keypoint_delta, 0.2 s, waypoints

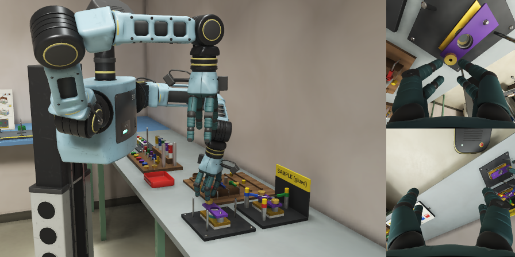R 24 185 892, 0 100 0, 16 0 99, 112, tips 19 -66 131, 19 66 131, -19 66 131, -19 -66 131. L 44 473 1254, -19 98 9, -45 0 -89, 27, tips 19 21 131, 19 -22 131, -19 -21 131, -19 21 131. Base. Camera 566, 0 20 98, 100 -1 0

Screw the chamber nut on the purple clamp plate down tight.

R500500500499500500499500500 L501499507526501460465500478t500500500i500500500m500500500r500501500 B500500500
